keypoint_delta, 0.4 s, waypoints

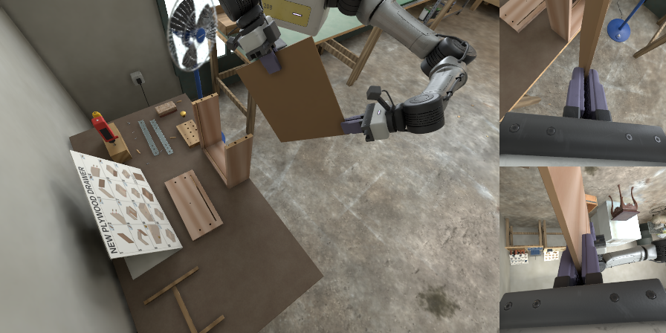R 83 369 546, 57 78 -27, 43 0 90, 4. L 301 477 443, -69 64 33, 43 0 90, 4. Base. Camera 1700, 4 85 53, 100 -5 0

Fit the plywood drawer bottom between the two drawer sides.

R500500500502499503498499495 L500499500509500518492500482 B500500500
